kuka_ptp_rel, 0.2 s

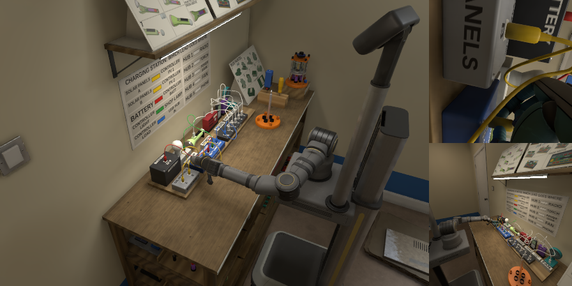R joints -82 105 -84 90 51 29 1, 580 108 57, 22 -77 -59, 98 16 15, 0, tips 11 30 89, 16 47 91, 5 38 53. Torso joints 571. Base. Camera 9 1081 1002, 36 -72 -60, -89 -45 0

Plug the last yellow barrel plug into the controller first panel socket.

PTP_REL {A1 0.23, A2 -0.59, A3 -0.19, A4 0.07, A5 -0.17, A6 -0.04, A7 -0.51}
